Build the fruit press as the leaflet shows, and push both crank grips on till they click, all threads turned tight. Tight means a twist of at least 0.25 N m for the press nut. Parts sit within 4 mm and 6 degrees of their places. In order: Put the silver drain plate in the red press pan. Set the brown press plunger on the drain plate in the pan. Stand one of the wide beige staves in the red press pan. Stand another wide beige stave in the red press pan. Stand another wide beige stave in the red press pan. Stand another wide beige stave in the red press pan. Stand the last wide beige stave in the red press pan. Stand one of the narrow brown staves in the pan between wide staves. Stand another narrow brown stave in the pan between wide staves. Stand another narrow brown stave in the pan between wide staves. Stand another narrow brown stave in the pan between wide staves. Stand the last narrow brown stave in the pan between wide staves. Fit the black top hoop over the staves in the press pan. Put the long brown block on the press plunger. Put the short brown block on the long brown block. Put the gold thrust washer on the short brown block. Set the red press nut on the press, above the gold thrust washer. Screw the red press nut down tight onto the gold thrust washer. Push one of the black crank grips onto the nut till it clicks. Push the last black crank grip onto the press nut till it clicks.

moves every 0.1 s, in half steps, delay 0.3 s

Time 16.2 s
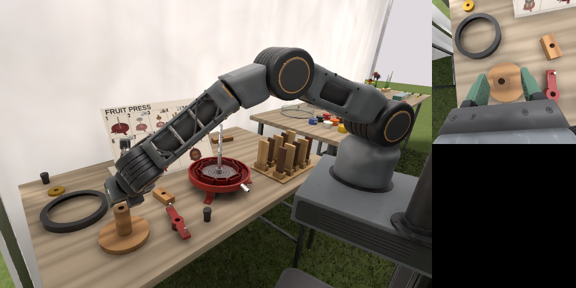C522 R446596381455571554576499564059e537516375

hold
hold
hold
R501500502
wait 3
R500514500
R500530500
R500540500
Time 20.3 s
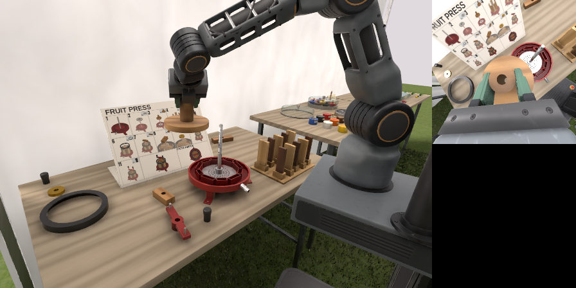C522 R486542424489571570599500515039e570473394

R565514570499516498500
R548516551500514500500
R531518530502510499500
R512512512
R503504503
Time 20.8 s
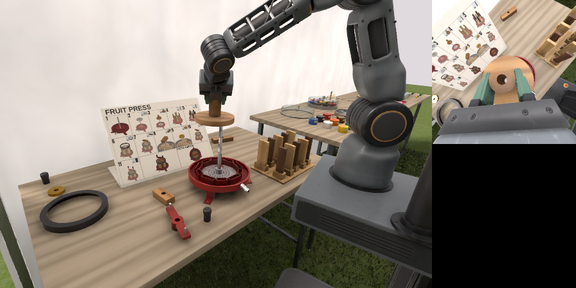C522 R507544445501571570600500499039e581469400

R500500500
hold
hold
hold
R500508500
R500518500
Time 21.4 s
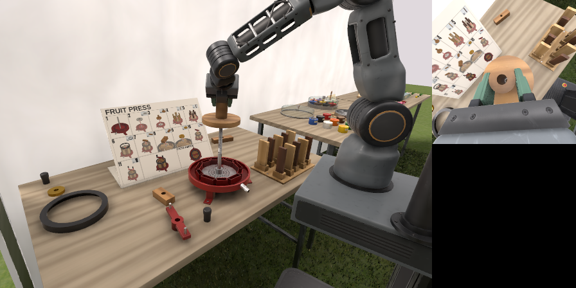C522 R511547450504571571600500494039e581469402

R500526500
R500536500
R500554500
R500574500
R499584498
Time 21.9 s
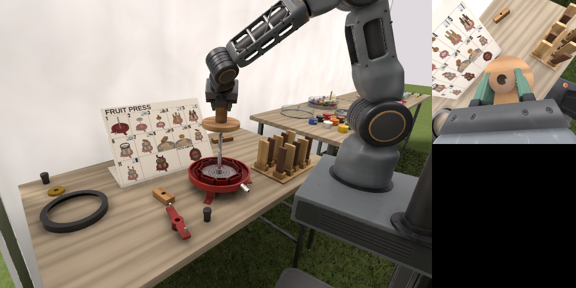C522 R510551450504571571600500494039e579469402

R501586497
R502588499
R500586500
R500576500
R499562498
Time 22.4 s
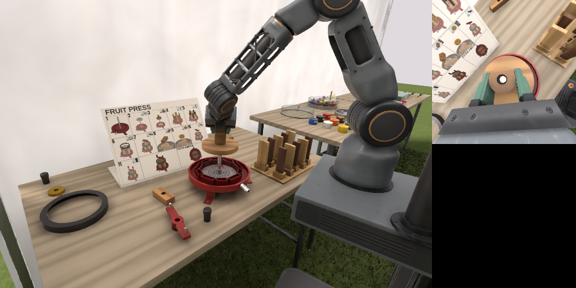C522 R511575449504570571600500494039e565477404

R502544499
R502528499
R502512499
hold
hold
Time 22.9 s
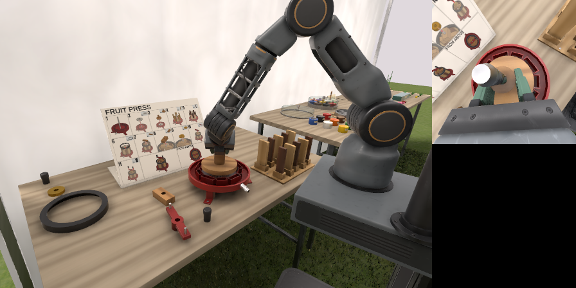C522 R511590449504571571600500494039e556484406

R500500500498500501514
hold
R500500500500500500500
hold
hold
hold
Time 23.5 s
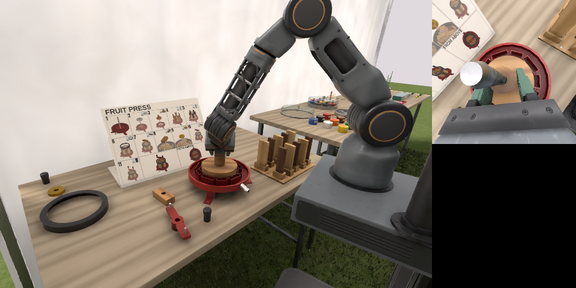C522 R511591449504571570600500494050e555485406

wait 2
R498486479
R497470458
R497458442
R499450442
R498432455496496500500
R497416473489492500476
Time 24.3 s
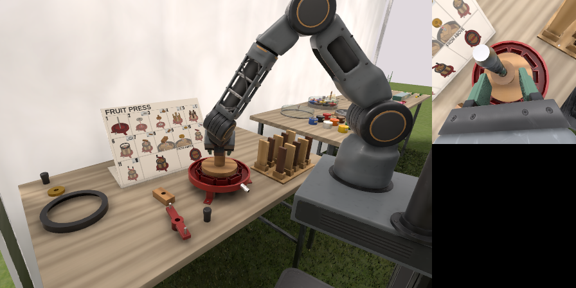C522 R510588445504571571600500494053e557483403

R499408498485486500500
R497410523482482499500
R496428556481482497500
R495450585481480497500
R494472601480480498500
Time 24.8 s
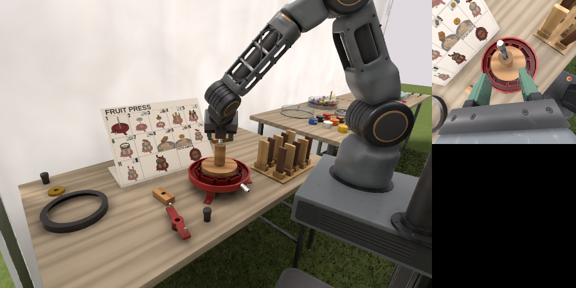C522 R510566436498577564600500503045e576470400

R495488605481480497500
R504498605482480495500
R518502603482478495500
R544502592481478495500
R569502575482480493500
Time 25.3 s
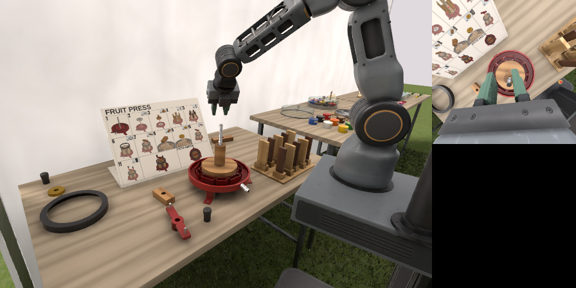C522 R508556457490587549598500519029e581469407

R591500548483480492500
R603502525481478491500
R609506510481478491500
R609516501483480490500
R603534497484480487500
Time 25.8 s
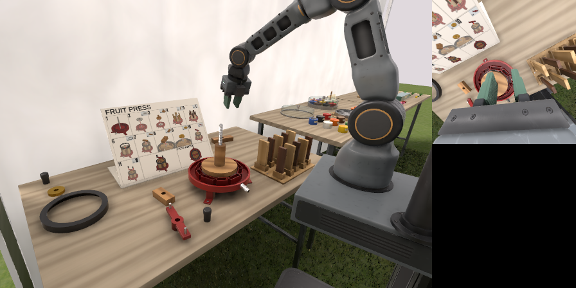C522 R523557480488594530593500537029e586469415

R591556498484478487500
R565582498484478487500
R538598497484480487500
R516596497486482487500
R506586498489486490500
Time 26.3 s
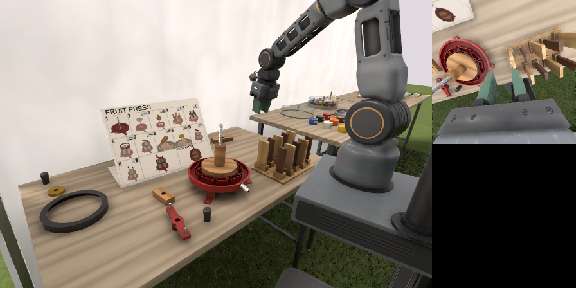C522 R553566480492599510583501556029e594468419

R501574497
R500564500499498498477
R500552500
R500540500
R500522500
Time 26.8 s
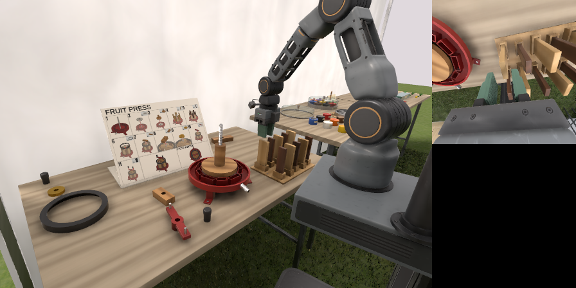C522 R557588480500600499575501566029e586475431

R500508500
hold
hold
hold
hold
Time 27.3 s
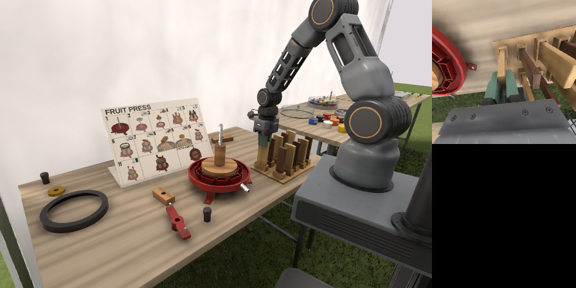C522 R557597480500600499575500566011e583479437

R500480500
R500454500
R500424500500498500500
R499406498500496500500
R500406491500496500500
R499418477500494500500
R495442448500492500500
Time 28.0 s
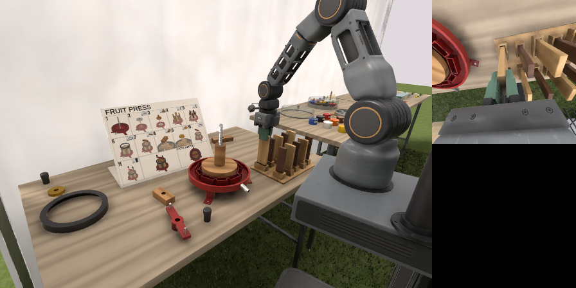C522 R557585480500600499574500567011e588473428

R492464421500492500500
R489482404498492501500
R483494401497492499500
R474500400497490499500
R462502403498490501500
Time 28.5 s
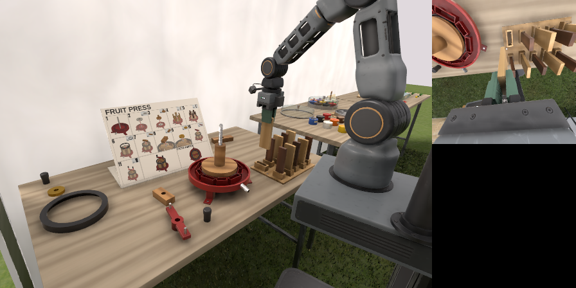C522 R556569469500600500570500571011e595467414

R448502411500492500500
R434502422500492500500
R418500437498492501500
R408500453498492501500
R399502472498490501500
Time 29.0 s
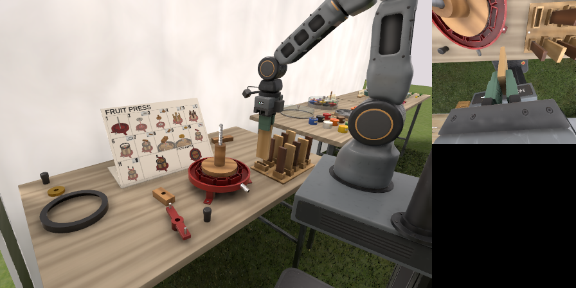C522 R547568443501600500564499577011e600465403

R395502484498490501500
R394504496499492503500
R396512501501492502500
R410532504501492502500
R432548503500492500500
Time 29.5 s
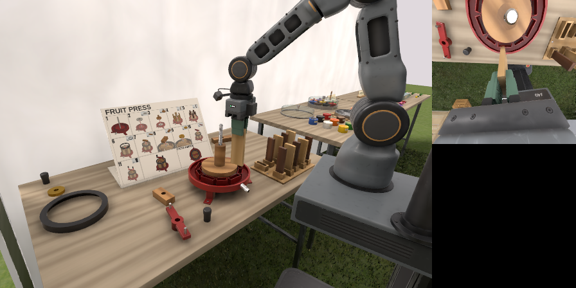C522 R519568431501600499557500582011e581469407

R460548502
R482540503499496503500
R494522502
hold
R500502500
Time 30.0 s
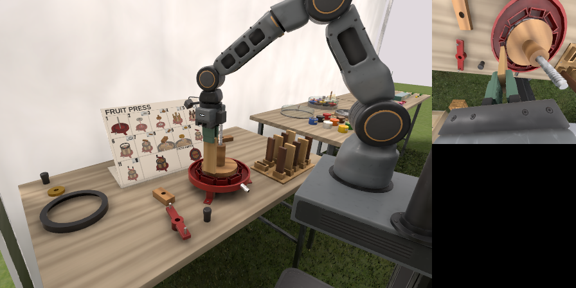C522 R501576432502600500552500586011e567477410

hold
hold
hold
R501506502501500497500
R501512502
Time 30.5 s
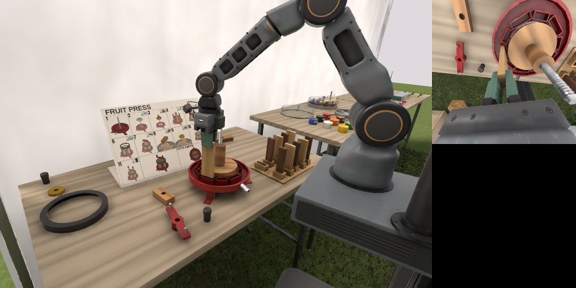C522 R501579432500600499551501586011e565478411

R500518500
R500522500
R501524502
R501522502
R500512500
hold
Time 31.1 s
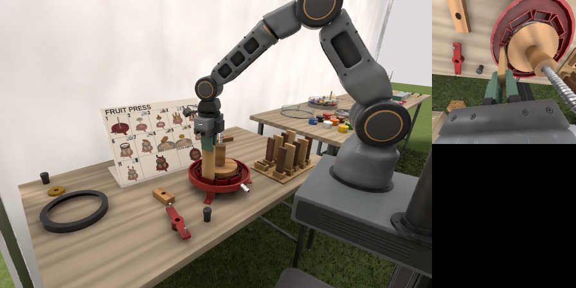C522 R501584432501600500551500586011e562480412

hold
R500502500500500500513
hold
hold
hold
hold
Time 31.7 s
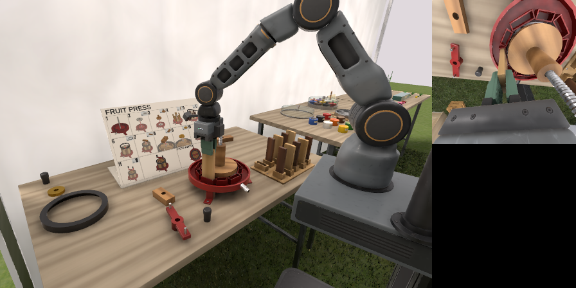C522 R501586432501600500551500586011e562480412

hold
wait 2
R500478500
R503460501
R513458501
R529468503499502498500
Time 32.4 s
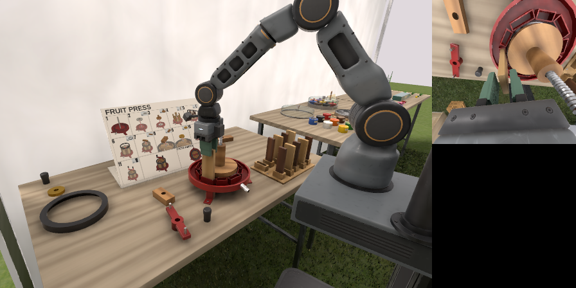C522 R501586432501600500551500586024e562480412

R560478507499504498500
R589488509500508500506
R602496510501510502500
R604500514500510500500
R604500518500510500500
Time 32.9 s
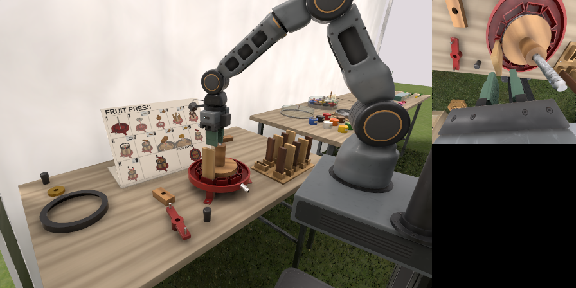C522 R508577433502600499552500585024e570474410

R604500525500510500500
R603500532499510498500
R598500540499510498500
R593500549502510499500
R590500557502510499500
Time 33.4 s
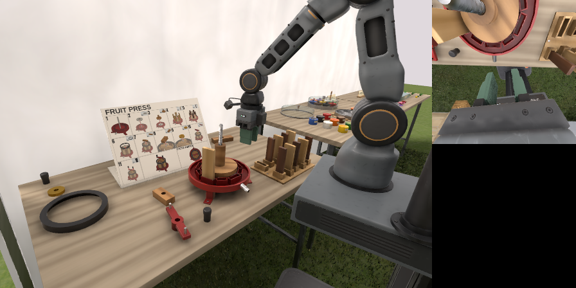C522 R537576437500600499560501580030e589467407

R583500566501508497500
R578502575501508497500
R574504579502510499500
R571508578502510499500
R561514570501508497500
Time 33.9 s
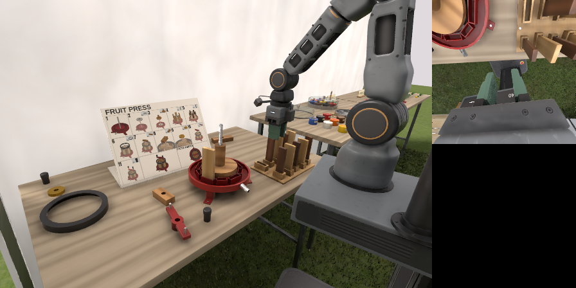C522 R564576453500600499568501574030e600465407

R549524557501508497500
R528540536502508499500
R511552515
R502558506500502500500
R501558502500502500477
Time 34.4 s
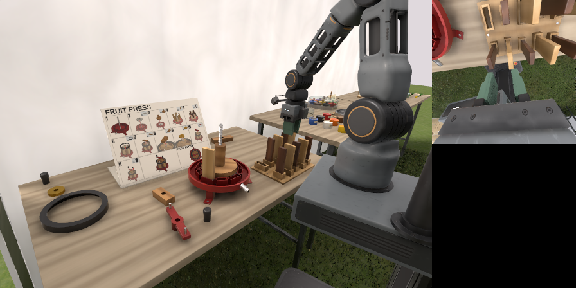C522 R580580469500600499573500568030e600467416

R501550502
R500540500
R500522500
hold
hold
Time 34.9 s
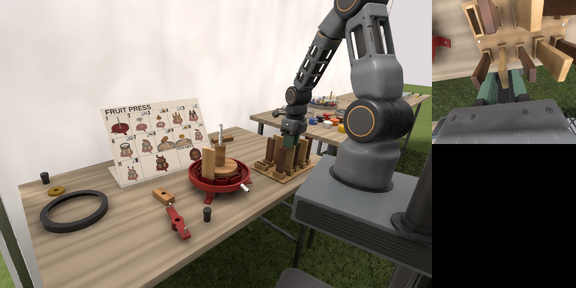C522 R581595471500600499575500566030e595473431

hold
hold
hold
hold
R500476500
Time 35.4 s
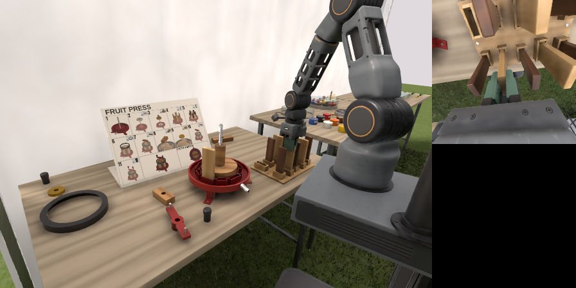C522 R581597471500600500575500566011e595473432

R500446500
R499418498500504500500
R500400500500508500500
R496392502500514500500
R487392506500518500500
R466404517499520498500
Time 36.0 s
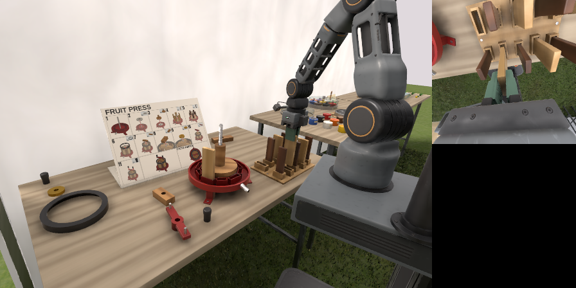C522 R581584471500600500576500564011e598469423

R441418530499522498500
R419442539498522501500
R408464544499520503500
R402484547501520502500
R397494544500522500500
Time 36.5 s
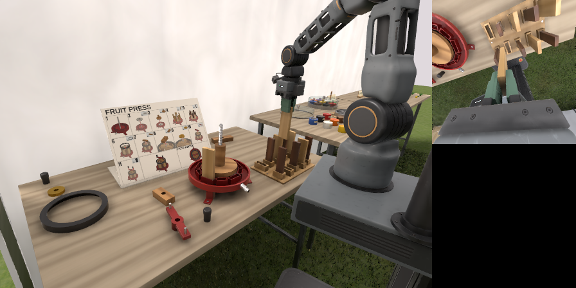C522 R572557476501600500587499549011e602465408

R394498537500522500500
R392500527501520502500
R392502507501520502500
R392502488501522502500
R394502467501522502500
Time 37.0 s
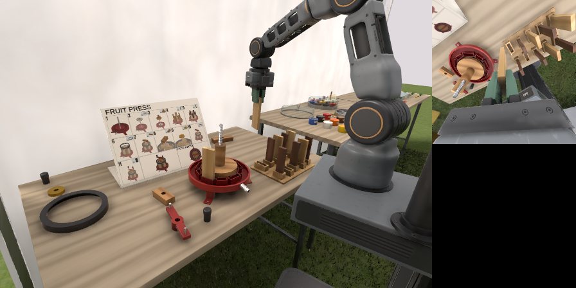C522 R541554488501600499596499529011e587472424

R402500449501520502500
R412500433500520500500
R422504425500520500500
R426512421500520500500
R430522419501522502500
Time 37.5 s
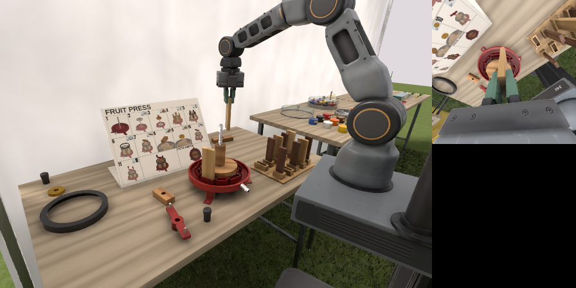C522 R514554478501600500600499510011e574477425

R435542426499522503500
R444562437498520501500
R461578456500520500500
R475584472500518500500
R489570485498514501500
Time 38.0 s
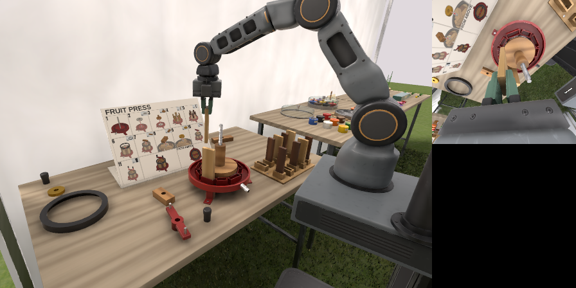C522 R496561459501600500600499491011e567479420

R496548495498508501500
R500522500501504502500
hold
hold
R500500500
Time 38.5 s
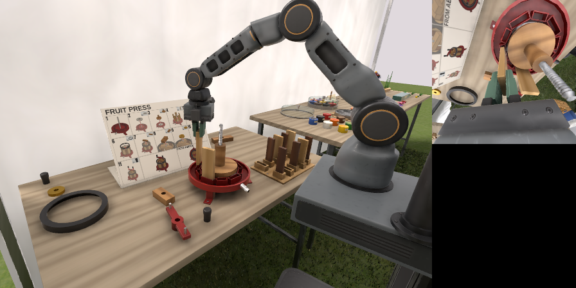C522 R492579453501600499598499478011e558487421

hold
hold
R500500500
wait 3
R500508500
R499516498499500498500
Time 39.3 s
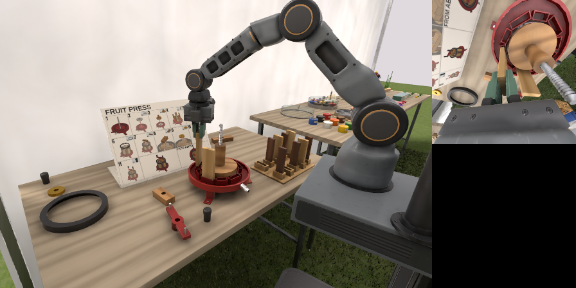C522 R491579453500600500598500478011e558487421

R501522497
R502524499
R500526500
R500524500
R500514500
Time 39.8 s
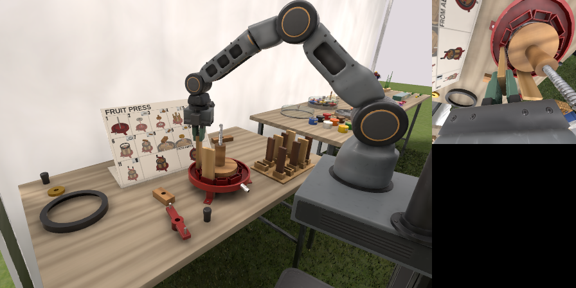C522 R492583453501600500598499478011e556488421

R500504500
hold
hold
R500500500500500500513
hold
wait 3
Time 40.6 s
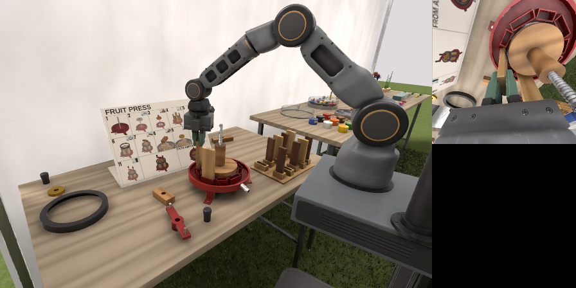C522 R492587453501600500598499478011e555490422

hold
hold
hold
hold
hold
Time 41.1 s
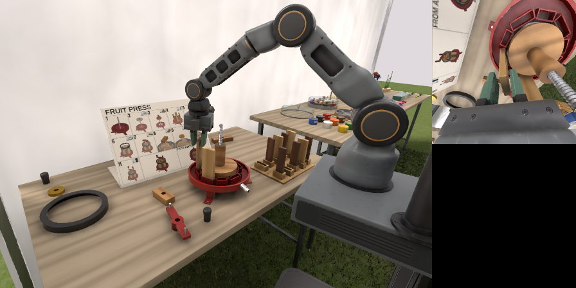C522 R492587453501600499598499478024e555490422

hold
hold
hold
hold
hold
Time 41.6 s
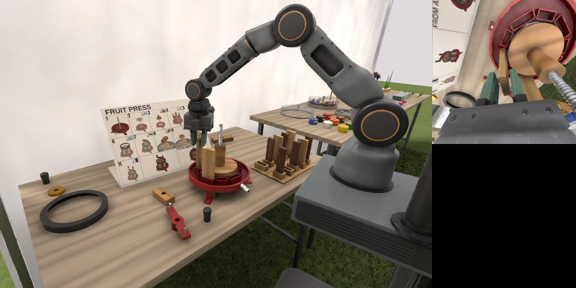C522 R492587453501600499598499478024e555490422

hold
hold
R500476500
R500452500
R502444499500498500500
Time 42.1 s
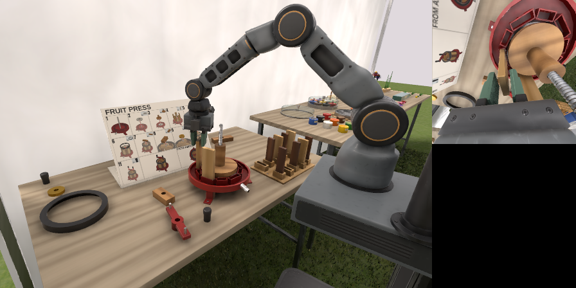C522 R492587453501600499598499478024e555490422

R503448503500494500506
R514462518500490500500
R530478535500488500500
R550488555500482500500
R566494572500476500500
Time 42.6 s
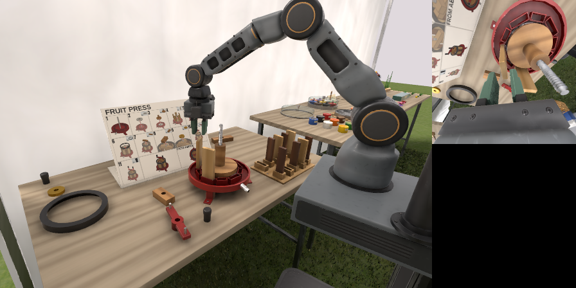C522 R493574454501600500598499482029e560485421

R573496582500474500500
R574498581500472500500
R578500575500472500500
R582500569500474500500
R589500564502474499500
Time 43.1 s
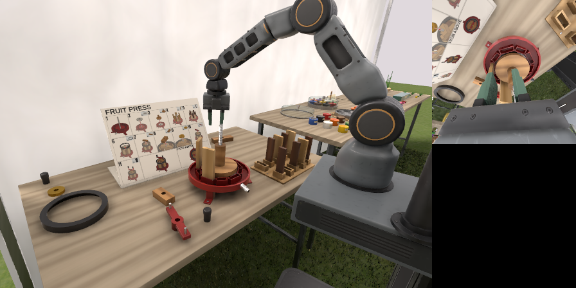C522 R508572471501600500600499502030e567482426

R594500555502474499500
R600500544500472500500
R603500536499472498500
R605500526501474497500
R606502519502474499500
